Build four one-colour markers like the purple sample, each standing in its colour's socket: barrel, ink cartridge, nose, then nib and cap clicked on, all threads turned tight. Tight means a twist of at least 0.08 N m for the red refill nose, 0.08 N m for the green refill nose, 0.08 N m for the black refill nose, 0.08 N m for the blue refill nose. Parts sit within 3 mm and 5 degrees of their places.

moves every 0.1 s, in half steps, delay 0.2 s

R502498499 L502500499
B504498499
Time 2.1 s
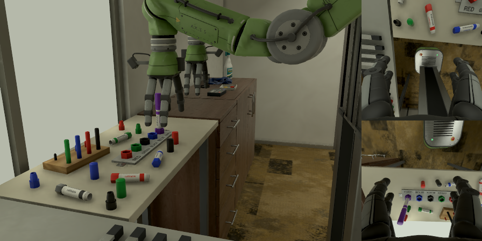C515 R515549538500600500474500403126t518426647i518574647m482574647r482426647e579513506 L492549446500600500526500597126t518574647i518426647m482426647r482574647e557505408

B514493496
B527485493
B538479490
B545475487
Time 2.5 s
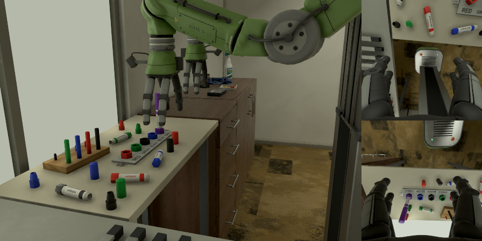C515 R513548541499600500473500404126t518426647i518574647m482574647r482426647e577513507 L490548448499600501527500596126t518574647i518426647m482426647r482574647e554505410

R490508512 B548474486
B546474487
B540478489
B531483491
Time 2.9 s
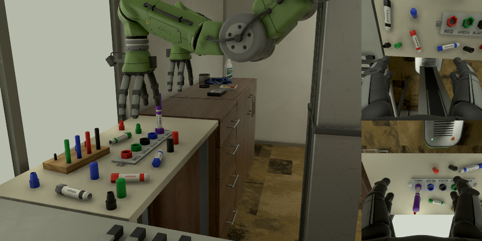C515 R499549561500600499469500405126t518426647i518574647m482574647r482426647e563513523 L471549470500600500531500595126t518574647i518426647m482426647r482574647e537505427

B519490494
hold
hold
hold
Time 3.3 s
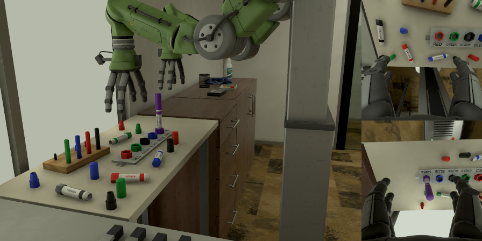C515 R492549573500600499467499406126t518426647i518574647m482574647r482426647e555513534 L462549482500600499533500594126t518574647i518426647m482426647r482574647e526504439

hold
hold
hold
hold
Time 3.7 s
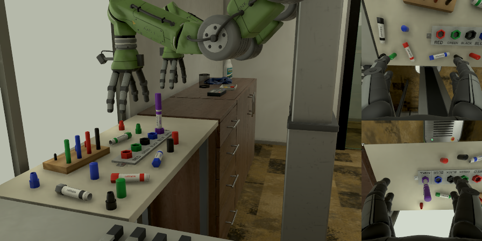C515 R493548571500600500467500405126t518426647i518574647m482574647r482426647e555513534 L464548480500600500533500595126t518574647i518426647m482426647r482574647e526505439

hold
hold
hold
R502500496 L502502496
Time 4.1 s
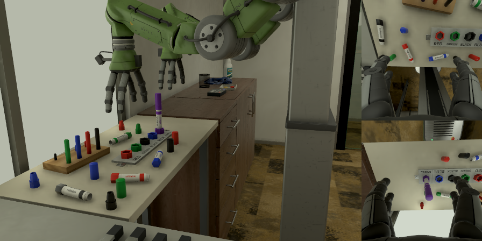C515 R492549572500600500467500405126t518426647i518574647m482574647r482426647e554513535 L463549481500600500533500595126t518574647i518426647m482426647r482574647e525505439

R500512500e498514501 L500514500e498514501
R498530501e498530501 L498528501e498530501
R500542500e500540500 L500540500e500540500
R500546500e500544500 L500546500e500544500
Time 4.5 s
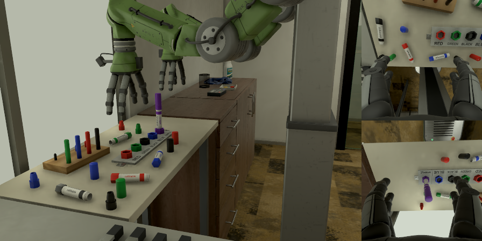C515 R493551572500600500467500405126t518426647i518574647m482574647r482426647e554514535 L463551481500600500533500594126t518574647i518426647m482426647r482574647e525506439

R502542499e500544500 L502544499e500544500
R503532498e500538500 L503532498e500538500
R503516498 L503516498
hold
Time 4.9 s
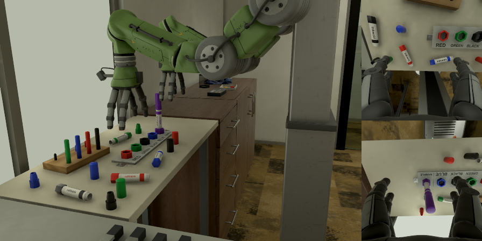C515 R492561572500600500467500405126t518426647i518574647m482574647r482426647e554524535 L463561481500600500533500595126t518574647i518426647m482426647r482574647e525515439

hold
hold
L507504508500504500500t500499500i500501500m500501500r500499500
L516512519500512500500t500493500i500507500m500507500r500493500
